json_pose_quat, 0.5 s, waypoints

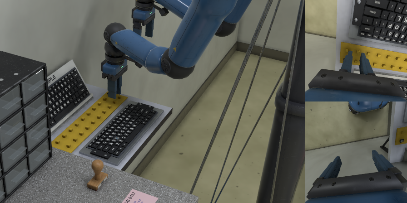R 511 -259 146, 0 0 -100, 0 100 0, 94. L 493 -1 44, 0 0 -100, -1 100 0, 25. Base. Camera -233 1360 952, 33 -79 -52, -91 -42 5
{"right": {"position": [0.511, -0.259, 0.146], "rotation": [0.000, 0.000, 1.000, 0.000], "gripper": 0.094}, "left": {"position": [0.493, -0.001, 0.044], "rotation": [0.000, 0.003, -1.000, -0.002], "gripper": 0.025}, "base": [0.000, 0.000, 0.000]}

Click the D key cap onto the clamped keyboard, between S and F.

{"right": {"position": [0.511, -0.260, 0.146]}, "left": {"position": [0.529, -0.032, 0.040], "rotation": [-0.001, 0.004, -1.000, -0.001]}}
